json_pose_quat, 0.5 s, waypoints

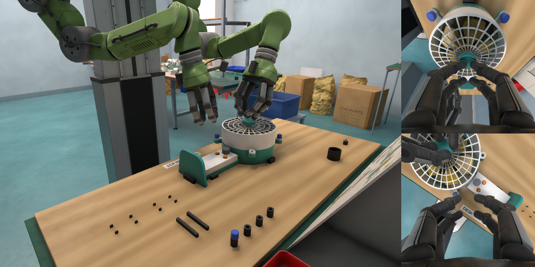R 367 -20 136, 22 16 -96, 61 -79 1, 22, tips 18 -19 146, 18 19 146, -18 19 146, -18 -19 146. L 428 79 141, 1 -42 -91, 100 0 1, 4, tips 19 10 147, 18 -10 147, -18 -10 146, -18 10 147. Base. Camera 853 -475 351, -70 61 -37, 67 75 -2
{"right": {"position": [0.367, -0.020, 0.136], "rotation": [0.039, -0.938, -0.320, -0.129], "gripper": 0.022, "thumb": [0.018, -0.019, 0.146], "index": [0.018, 0.019, 0.146], "middle": [-0.018, 0.019, 0.146], "ring": [-0.018, -0.019, 0.146]}, "left": {"position": [0.428, 0.079, 0.141], "rotation": [0.154, 0.690, 0.692, -0.148], "gripper": 0.004, "thumb": [0.019, 0.010, 0.147], "index": [0.018, -0.010, 0.147], "middle": [-0.018, -0.010, 0.146], "ring": [-0.018, 0.010, 0.147]}, "base": [0.000, 0.000, 0.000]}

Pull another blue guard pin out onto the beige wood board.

{"right": {"position": [0.349, 0.007, 0.094], "rotation": [0.052, -0.914, -0.384, -0.121], "thumb": [0.018, -0.019, 0.147], "index": [0.018, 0.018, 0.146]}, "left": {"position": [0.427, 0.079, 0.136], "rotation": [0.153, 0.689, 0.692, -0.152], "gripper": 0.007, "thumb": [0.019, 0.009, 0.148], "index": [0.018, -0.014, 0.148], "middle": [-0.018, -0.010, 0.147]}}
